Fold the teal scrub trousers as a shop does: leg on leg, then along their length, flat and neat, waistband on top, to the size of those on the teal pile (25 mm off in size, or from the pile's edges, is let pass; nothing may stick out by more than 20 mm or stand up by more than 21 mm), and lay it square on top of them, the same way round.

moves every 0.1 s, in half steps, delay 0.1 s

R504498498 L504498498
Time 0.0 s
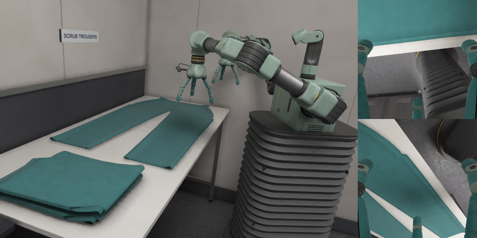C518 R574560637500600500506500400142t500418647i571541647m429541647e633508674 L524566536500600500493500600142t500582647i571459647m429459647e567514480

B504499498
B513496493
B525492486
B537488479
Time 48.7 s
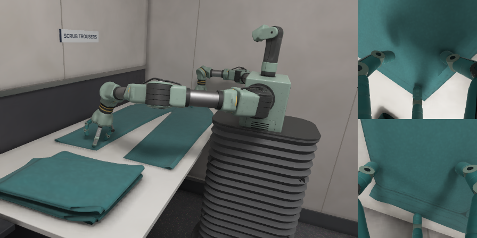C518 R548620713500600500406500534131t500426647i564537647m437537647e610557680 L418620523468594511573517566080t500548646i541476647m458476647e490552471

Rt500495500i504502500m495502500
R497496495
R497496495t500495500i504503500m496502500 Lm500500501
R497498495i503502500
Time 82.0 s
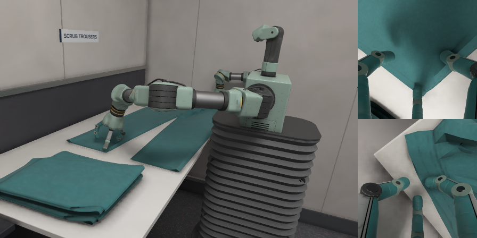C518 R585620719508597524402512483029t500477647i520511647m480512646e644557676 L432620516467594513575517564080t500548647i541476647m459477646e495549455

R523508493 L528504484
R524508495i511501503 L528504484500498500500
R524506495 L528504484
R523506493 L529504486t500501500
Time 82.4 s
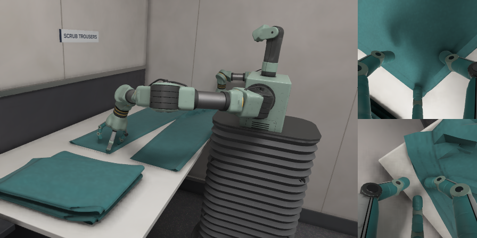C518 R587620718508597524402512483029t500477647i519511647m480512646e647557675 L436620514467594512574517565080t500547647i541476647m458476646e496549451

R521506494 L527504487499498498500m497500501
R521508494 L526504485
R521506494 L524504486
R521506494 L524504486500498500500
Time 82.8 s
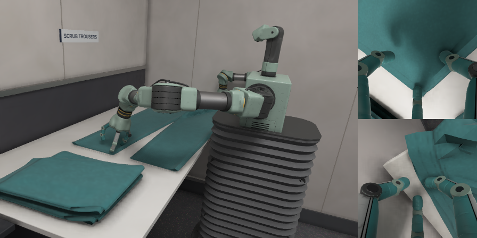C518 R590621717508597524402512483029t500477647i519511647m480512646e649557674 L440620512468594512574517565080t500548647i541476647m458476647e497548448

R520506495i512501503 L525504487t500501499
R518506496 L523504488
R518506496 L521504489
R515506495 L519504488
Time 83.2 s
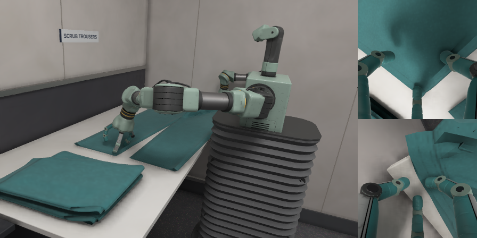C518 R592620717508597524402512483030t500477647i520512647m480512646e651557673 L443620511467594512573517566080t500548646i541476647m459476647e499548445

R515506495 L517504489
Ri511501503
Lt500500501
hold
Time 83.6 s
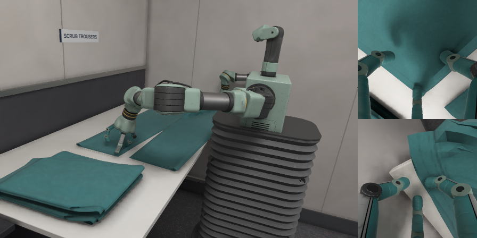C518 R593620716508597524402512483030t500477647i520512647m480512646e652557672 L445620510467594512573517566080t500548647i541476647m459476647e500548444

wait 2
L504492496m495501500
L506482495
L509472496
L510468497m501499500
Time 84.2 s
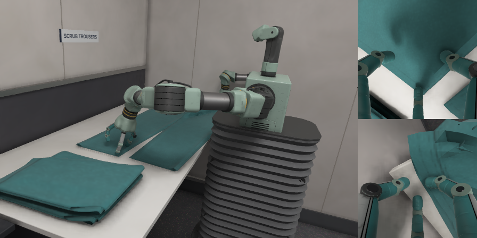C518 R593620716508597524402512483030t500477647i520511647m480512646e652557672 L446618509468594512573517566082t500549647i541476647m455477647e500547443

L510472497m503499500
Ri511501502 L513480494
L521488492498498496500m502500500
L531494491498500492500
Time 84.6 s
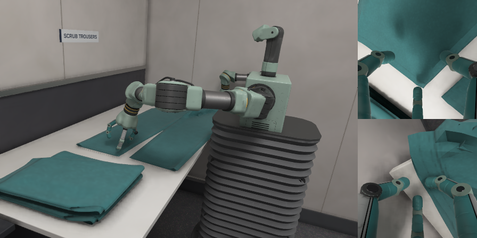C518 R593621716508597524402512483030t500477647i521511646m480512646e652557672 L448614509468594512573517566081t500549647i541476647m457476647e501545442

L549496487496500488500m501500500
Ri510501503 L565498483496500488500
L581498479495500489500
L589500478496500488500
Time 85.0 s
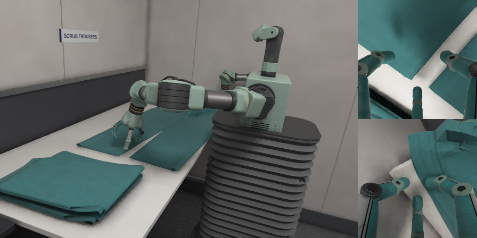C518 R593621716508597524402512483030t500477647i521511646m480512646e652557672 L458614506474596509574514566081t500549647i541476647m458476647e503544438

Ri509501504 L595500475496500488500
L595502475496500488500
L589500476496500488500
L581500479496500488500e518494478
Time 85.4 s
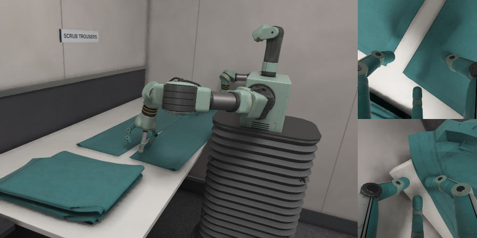C518 R593620716508597524402512483030t500477647i520511647m480512646e652557672 L474615502480598507575510566081t500549647i541476647m458476647e508544432

Ri509502503 L565500483496500488500
L550502488495500489500
L531506491
L521510494
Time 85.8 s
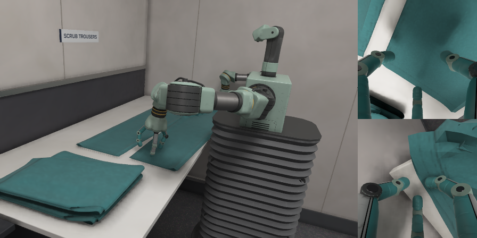C518 R593620716508597524402512483030t500477647i520511647m480512646e652557672 L484616499486599505575508565081t500549647i541476647m458476647e509543430

L513516496
L512520496
L508526498
L506528499
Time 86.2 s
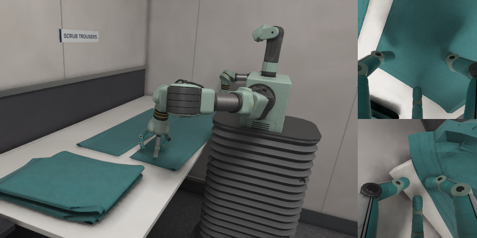C518 R593620716508597524402512483030t500477647i520511647m480512646e652557673 L485619498486599505575507565081t500549647i541476647m458476647e510545429

L508520498
L512508496
L517504494500498500500
L521504492
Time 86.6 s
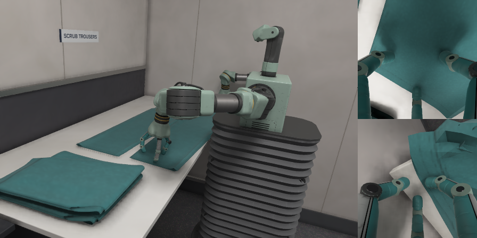C518 R593620716508597524402512483030t500477647i520511647m480512646e652557673 L487621498486599505575507566080t500548647i541476647m459475646e510546429

L522504491m499502500
L523504488500498500500t500501500
L527504487
L530504487500496500500
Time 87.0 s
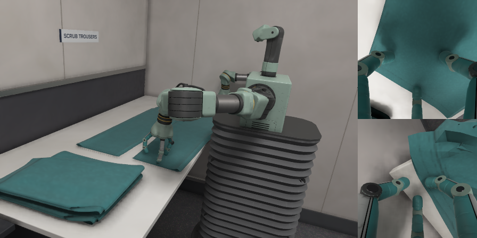C518 R593620716508597524402512483030t500477647i520511647m480512646e652557673 L490621497486599505574507567079t500548647i541476647m460476646e511547427

L530504487
L528504488m498501501
L527504487500498500500m497501501
L528504488
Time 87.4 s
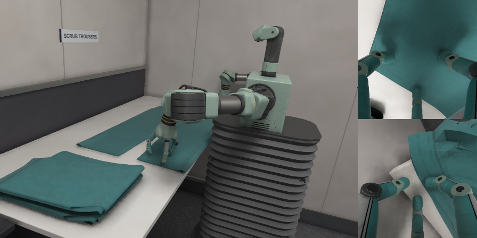C518 R593620716508597524402512483030t500477647i520511647m480512646e652557673 L494621495486599505573507568079t500548646i541476647m460476646e513547424

L526504489499496498500
L524504490t500501500m496501501
L521504489
L518504491m495501501
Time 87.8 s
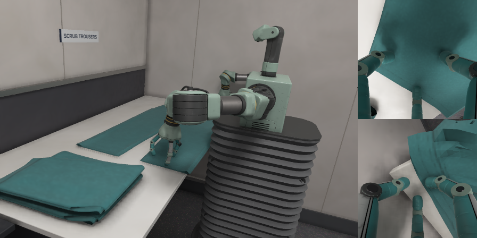C518 R593620716508597524402512483030t500477647i520511647m480512646e652557673 L498621494487599504572507569079t500548646i541476647m460476647e515548423

L513504494t500501500
hold
L505504497
Lm495501500
hold
Lt500501501
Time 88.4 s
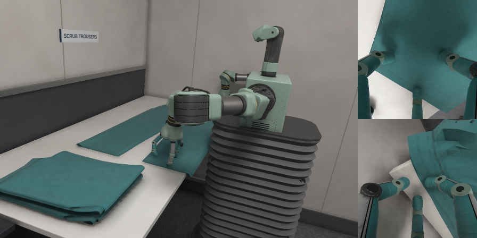C518 R593620716508597524402512483030t500477647i520511647m480512646e652557673 L499621493487599504572507569080t500548647i541476647m458476646e515548423

Ri508502502 Lm495500501
Lm496500501
hold
Ri508502503 Lt500501500
R504504500 L504502498
R504494498 L504492498
R504480498 L504480498m497500500
R504470494 L504468498501500502500m498500500
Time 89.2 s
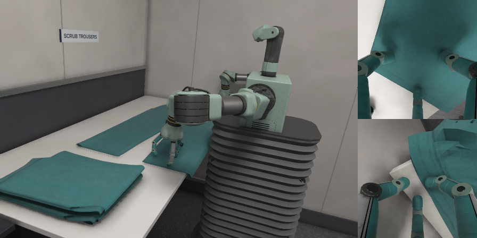C518 R593620716508597524402513483032t500477647i523513648m480512646e652557673 L500620493487599504572507569082t500549647i541476647m455477647e515547422

R502464490t500497500i508503501m497502500 L503462496t500497500i498501500m503500500
R499462485i500501499 L501462493m505501500
R495462480t500496500i497500498m496502500 L497464490t500495500i497502500
R490462471t500495500i497500498m496502500e496502500 L494466483m505502500
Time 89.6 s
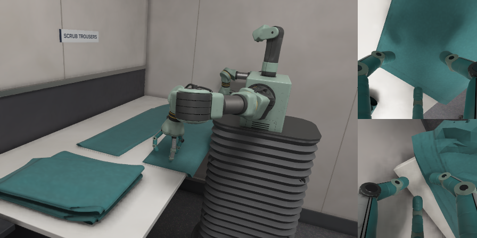C518 R593615715509597524402513483039t500475647i528514648m478513646e653556672 L500615493486599504572507569078t500546647i540476647m458477647e517545421

R488464463i499501498m496502500e495504503 L493466477t500496499i495503499m505502499e521486483
R486464454t500495500i502502499m495503500 L491466469t500485496i481511495m519510495
R484464445m496502500 L490466462t500496500i496503500m505502500
R479466437t500494500i505503500m495503500 L487468457t500495500i495503500m506504500
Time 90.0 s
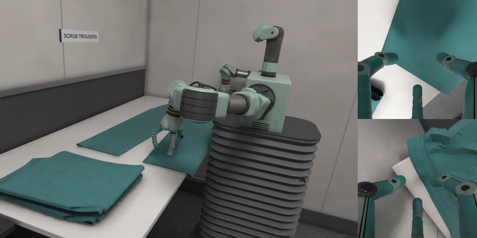C518 R591609708509597524402513483045t500469647i527515646m473516646e653557672 L498609489486599504572507569054t500536645i529483644m469482645e522543417

R478468435m496502500 L487470455t500504502i506497502m495497502
R485478452 L491478469i504498501
R492488475 L496488484
L500496496
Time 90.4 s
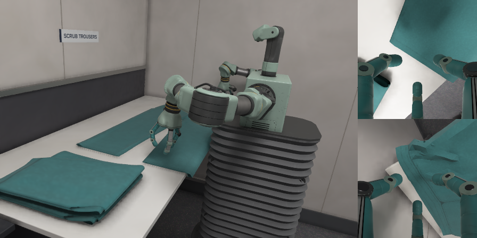C518 R588604699509597525402513483055t500464647i531518646m469518646e651556673 L496604482486599505572507569060t500538647i533481646m467481646e527544413

hold
hold
hold
hold
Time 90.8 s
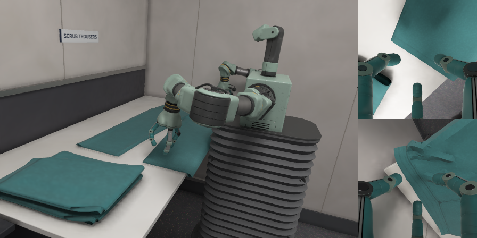C518 R587604699509597524402513483056t500464647i531518646m469518646e651556673 L496604482486599504572507569061t500538647i534481646m466481646e526544413

B497500500
B488500500
R504496498 B475500499
B461500499
B449500499
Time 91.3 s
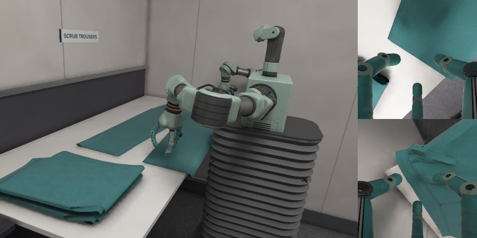C518 R593605697509597524402514483056t500464647i531518646m469518646e660556670 L501605481487599504572507569061t500538647i534481646m466480646e535544410

B440500499
B434501499
B432501499
B432501499
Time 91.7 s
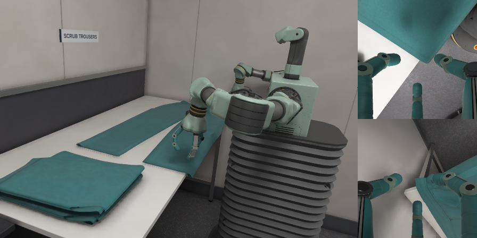C518 R617604688509597524402513484056t500464647i531518646m469518646e684556661 L525604472486599504572507569061t500538647i534481646m466480646e558544402

B436500498
B442500498
B451500499
B463500500
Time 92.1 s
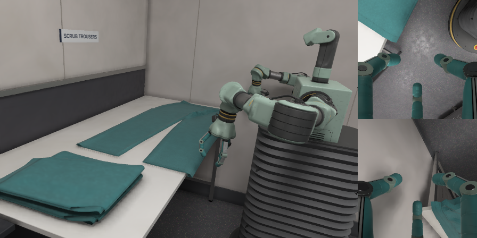C518 R642604680509597524402513484056t500464647i531518646m469518646e706556653 L548604465486599504573507568061t500538647i534481646m466480646e580544395

B476500500
hold
hold
hold
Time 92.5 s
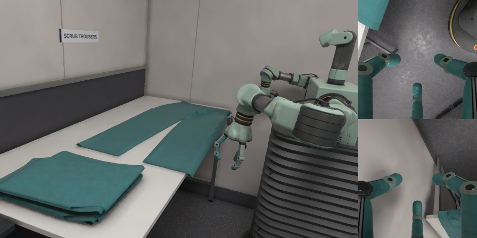C518 R650604677509597524402513484056t500464647i531518646m469518646e712556651 L556604462486599505573507568061t500538647i534481646m466480646e585544393

hold
hold
hold
hold
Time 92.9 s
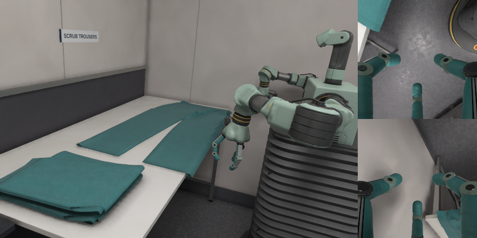C518 R649604677509597524402513484056t500464647i531518646m469518646e712556651 L555604462487599504573507568061t500538647i534481646m466480646e585544392

hold
hold
hold
hold
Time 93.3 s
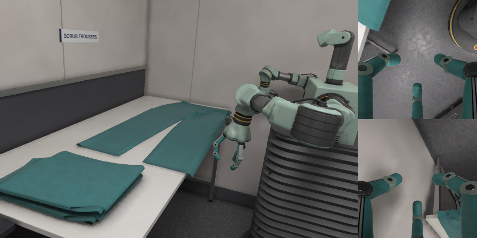C518 R649604677509597524402513484056t500464647i531518646m469518646e712556651 L555604462486599504573507568061t500538647i534481646m466480646e585544392

R502498499
R496502502503498505500 L499502498503502505500
R489506505504496509500t500501500i499500500m501499500 L495506498505504511500t500499500i499500500m501500500
R482510509507492514500 L490512498507508514500
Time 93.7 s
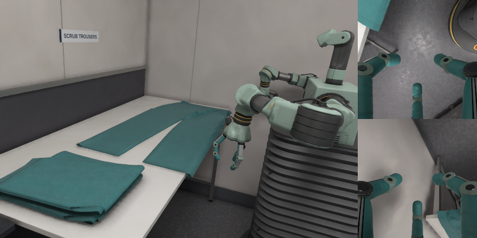C518 R648605678508597525402512484056t500464647i531518646m469518646e713556651 L555605462485599505573507568061t500538647i534481646m466480646e586545392

R479510511509492518500 L487514497509508518500
R476514510510490520500 L487516497510510520500m501501500
R475516513511490521500t500501500i499499500m501500500 L487518497513510521500m500501500
R471518514512488523500 L486518498513512522500t500496499i496503499m504503499
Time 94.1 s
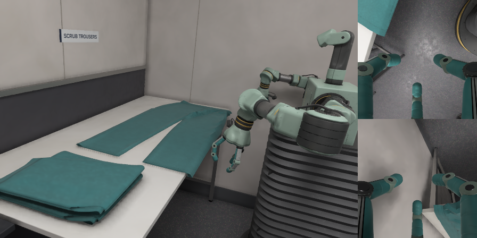C518 R644607680497595530402503479054t500465647i530518646m470517646e715557650 L553607462475596511575512565060t500538647i533481646m467481646e590549388

R470520517513488525500 L486520498514512524500t500498500i498501500m502501500
R468520516513488527500 L481522498513514527500t500495499i494504499m506503499
R469522518513488527500t500501500i499500500m501499500 L481522498513514527500t500500501i500500501m500500501
R467522519513486527500 L481522498513514527500
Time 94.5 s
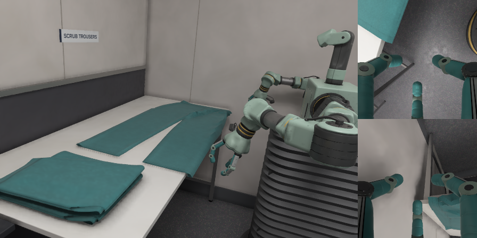C518 R638611683481591536404491472052t500466647i529517646m470517646e719559648 L549611462463590521578518560051t500534646i529483646m471483646e597554384

R467522519513486527500 L481522498516514528500t500500501i500500501m500500501
R467522519513486527500 L483524497516514528500i500500501m500501500
R466522517514486529500e517520489 L481524498516512528500i499501500m501501500
R468522516513486527500e513520491 L483524497513512527500
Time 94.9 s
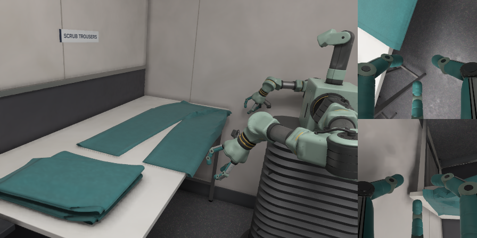C518 R631615687464584541409479463050t500467647i529517646m471516646e721562647 L545615463451581532579526555052t500534647i530483647m470483647e605558380

R469522518513488527500e512522492 L481522498513512527500t500499500m501500500
R470520517513488525500t500504499i495497499m505497499 L483520497513512525500
R472520516513488525500t500501500i500499500m500500501 L483520497513512522500i499500500m501500500
R474516515511488521500t500504499i496497499m505497499 L486518498513512521500
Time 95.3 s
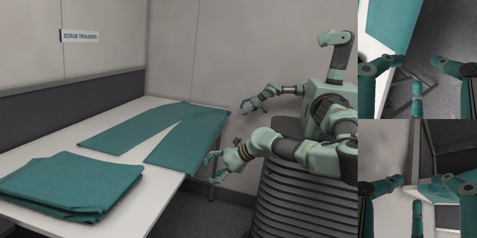C518 R625619690448574544417468455046t500468646i527516646m473515646e723565646 L542619463442570542579534552051t500533647i529483647m471483647e610560379

R476516514510490520500t500499501i501501501m499501501 L487516497510510520500t500499500i499501500m501501500
R479514511509492518500m499501500e496508500 L489514496509508518500e516520496
R482512509508494516500e496512500 L491510496507508514500e520530495
Re497510499 L495504498507506510500e520530495
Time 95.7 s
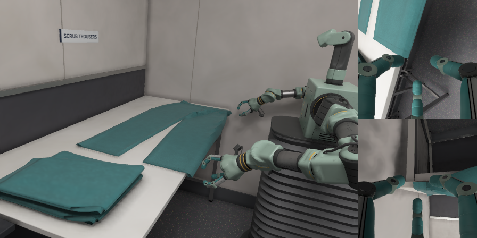C518 R620622693438564544424462448047t500468647i527516647m473516647e722567646 L539622463438561549578539550049t500532647i528484647m472484647e612562378

R496500502i501500500
hold
hold
hold
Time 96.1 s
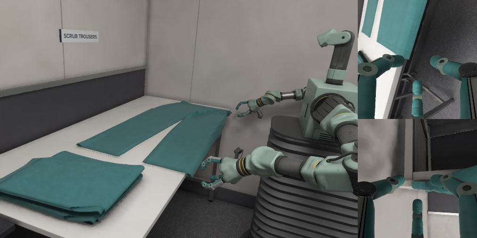C518 R619623693435562545425460446048t500468647i528516647m472516647e722568646 L538623463437557552577540549048t500532647i528484647m472484647e614565378

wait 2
L502498499
L503500501503498496500
L505500502509496491500
L508500503515492486500
L513500504520488481500
L517502507523484475500
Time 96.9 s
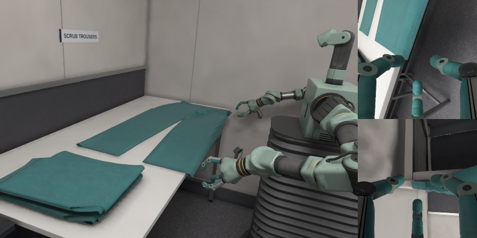C518 R619623693435562545425460446048t500468647i528516647m472516647e722568646 L539623463439558554578533553048t500532647i528484647m472484647e614565378

L520502508529482468500e496494502
L521502510533478463500e496488500
L521502512539474458500e496488500
L526500516543472452500e496490500
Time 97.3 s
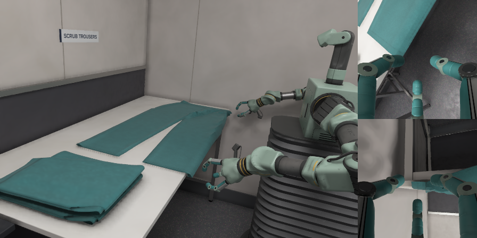C518 R619623693435562545425460446048t500468647i528516647m472516647e722568646 L543624465444560557575508566048t500532647i528484647m472484647e614564378

L527498518547468447500e497490499
L527494518549464442500e497490499
L528492520554460437500e497490499
L528490520555458432500e497490499
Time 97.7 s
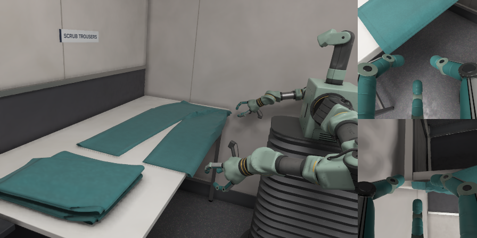C518 R619623693435562545425460446048t500468647i528516647m472516647e722568646 L547624468451560563556466576048t500532647i528484647m472484647e614562378

L526488521557454427500e496490500
L524484521559450421500e496490500
L521480523562448418500e493488499
L518478522563446415500e494490501
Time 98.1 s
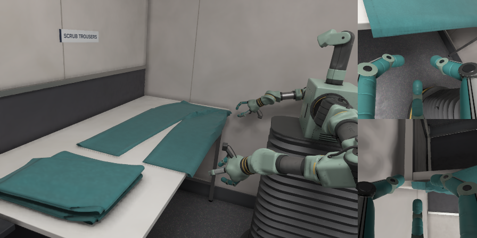C518 R619623693435562545425460446048t500468647i528516647m472516647e722568646 L552621472458557571510425566048t500532647i528484647m472484647e613560378

L514476520563444411500e494492501
L509474518565442407500e496492500
Re499496503 L506472517566440404500e494490501
L500472513567438402500
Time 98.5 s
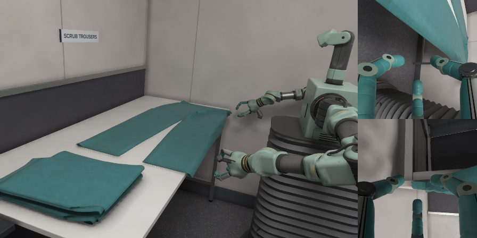C518 R619623693435562545425460446048t500468647i528516647m472516647e722568646 L554617476462550578449419527048t500532647i528484647m472484647e613559378

L495472512566438400500
L490474507565438398500
L487476504565438398500
L483478502565436398500
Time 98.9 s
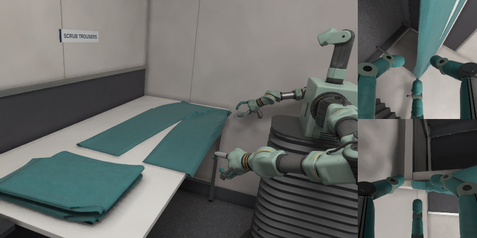C518 R619623693435562545425460446048t500468647i528516647m472516647e722567646 L553613478459542581410464474048t500532647i528484647m472484647e612558378

L479482499565436398500
L477488494566436400500
L475492490564436401500
L475498486563438403500
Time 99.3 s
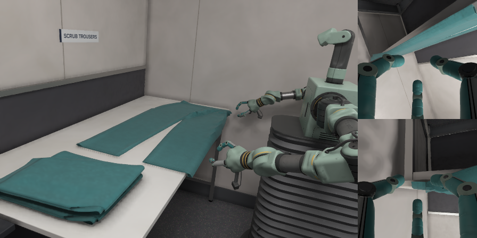C518 R619623693435562545425460446048t500468647i528516647m472516647e722567646 L548610478452537580427535441048t500532647i528484647m472484647e611558378

L476502483563438406500
L477508480562438409500
L479512479560440414500
L482516478557442418500
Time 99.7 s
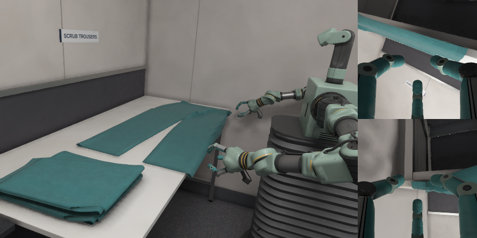C518 R619623693435562545425460446048t500468647i528516647m472516647e722567646 L544611475444537574485583447048t500532647i528484647m472484647e611558378

L484518477553442422500
L486520476550444426500
L491524478546446432500
L493524477545448437500
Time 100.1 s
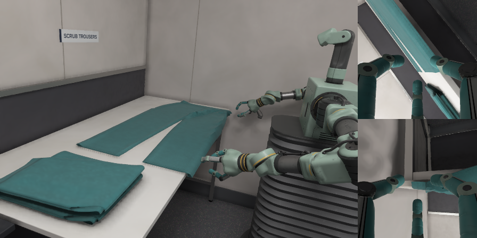C518 R619623693435562545425460446048t500468647i528516647m472516647e722567646 L540615471438543566540589480048t500532647i528484647m472484647e610558379

L496524479540450442500
L498524479537454448500
L500524482532458453500
L502522481529464459500
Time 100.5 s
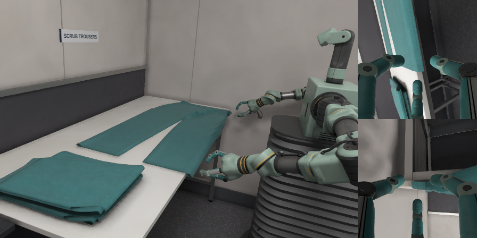C518 R619623693435562545425460446048t500468647i528516647m472516647e722567646 L540619467436549559569570516048t500532647i528484647m472484647e609558379

L502518486524468463500
L503516487521472470500
L504512489517476476500
L504510491513480480500
